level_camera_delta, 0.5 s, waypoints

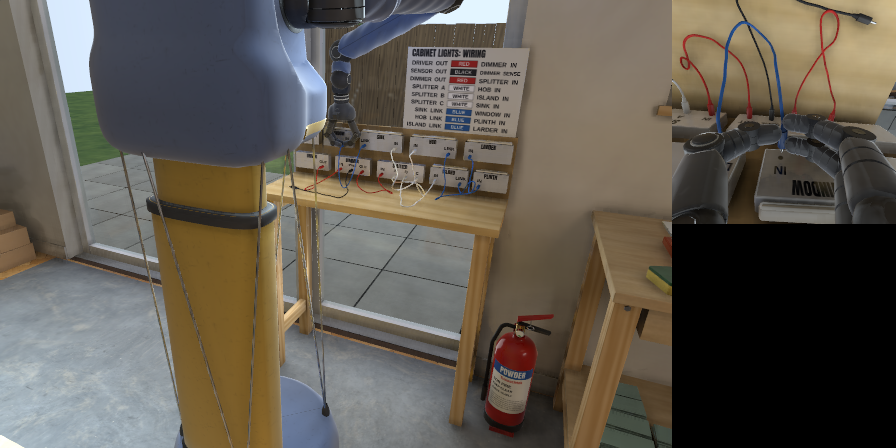R 32 370 1800, 4 99 11, -92 0 39, 2, tips 0 -15 159, 15 8 161, -15 12 161. Camera 1377, 1 37 93, 100 -1 0

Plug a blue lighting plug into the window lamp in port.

R505499511502502499498t500513492i500490494m500488493
